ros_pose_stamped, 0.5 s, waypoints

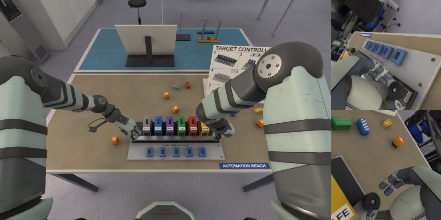R 446 -248 889, 0 5 -100, 22 -97 -5, 37, tips 13 15 104, 20 64 105, 5 64 105, -8 33 54. L 447 154 890, 0 -7 -100, 30 95 -6, 37, tips 13 -14 104, 20 -64 105, 5 -64 105, -8 -34 54. Base. Head 0 53. Camera 130 1 1493, 60 0 -80, 0 -100 0
right_pose: {position: {x: 0.4464, y: -0.2480, z: 0.8887}, orientation: {x: -0.993, y: -0.111, z: -0.001, w: 0.027}}
right_gripper: {position: 0.0366}
right_thumb: {thumb_x: 0.0127, thumb_y: 0.0146, thumb_z: 0.1043}
right_index: {index_x: 0.0203, index_y: 0.0641, index_z: 0.1049}
right_middle: {middle_x: 0.0047, middle_y: 0.0635, middle_z: 0.1052}
right_ring: {ring_x: -0.0084, ring_y: 0.0334, ring_z: 0.0540}
left_pose: {position: {x: 0.4466, y: 0.1544, z: 0.8899}, orientation: {x: 0.153, y: 0.988, z: -0.032, w: 0.006}}
left_gripper: {position: 0.0373}
left_thumb: {thumb_x: 0.0129, thumb_y: -0.0145, thumb_z: 0.1041}
left_index: {index_x: 0.0196, index_y: -0.0643, index_z: 0.1051}
left_middle: {middle_x: 0.0050, middle_y: -0.0644, middle_z: 0.1053}
left_ring: {ring_x: -0.0082, ring_y: -0.0338, ring_z: 0.0538}
base: {forward: 0.0000, left: 0.0000, turn_left: 0.000}
head: {pan: -0.002, tilt: 0.918}

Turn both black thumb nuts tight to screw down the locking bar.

right_pose: {position: {x: 0.4472, y: -0.2483, z: 0.8880}, orientation: {x: -0.820, y: -0.572, z: -0.013, w: 0.023}}
right_thumb: {thumb_x: 0.0130, thumb_y: 0.0141, thumb_z: 0.1044}
right_index: {index_x: 0.0203, index_y: 0.0643, index_z: 0.1049}
right_middle: {middle_x: 0.0047, middle_y: 0.0636, middle_z: 0.1052}
right_ring: {ring_x: -0.0084, ring_y: 0.0335, ring_z: 0.0554}
left_pose: {position: {x: 0.4466, y: 0.1543, z: 0.8901}, orientation: {x: -0.335, y: 0.942, z: -0.030, w: -0.009}}
left_gripper: {position: 0.0379}
left_thumb: {thumb_x: 0.0132, thumb_y: -0.0145, thumb_z: 0.1041}
left_index: {index_x: 0.0196, index_y: -0.0640, index_z: 0.1051}
left_middle: {middle_x: 0.0049, middle_y: -0.0646, middle_z: 0.1053}
left_ring: {ring_x: -0.0082, ring_y: -0.0337, ring_z: 0.0554}
base: {forward: 0.0002, left: 0.0003, turn_left: 0.000}
